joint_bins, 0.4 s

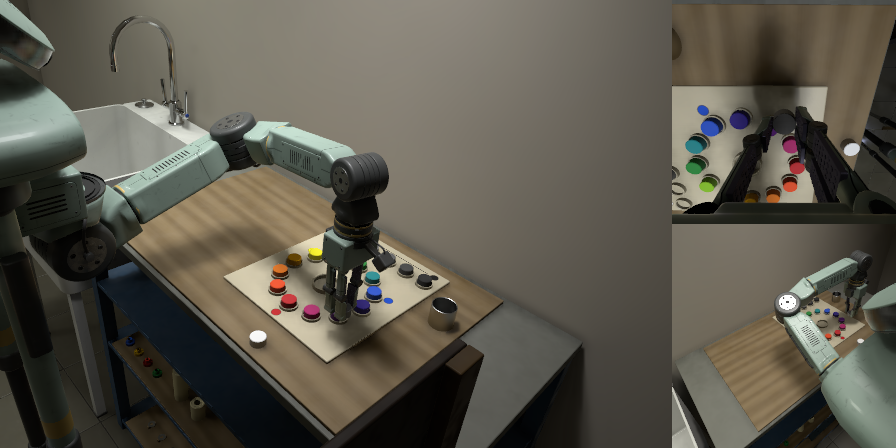R joints -2 109 77 98 69 99 -10, 533 -378 86, -1 -1 -100, -100 0 1, 28. Torso joints 579. Base. Camera -28 -850 678, 64 58 -51, 71 -70 9

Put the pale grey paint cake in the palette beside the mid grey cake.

96 122 126 118 135 135 170 41 128 128 128 128
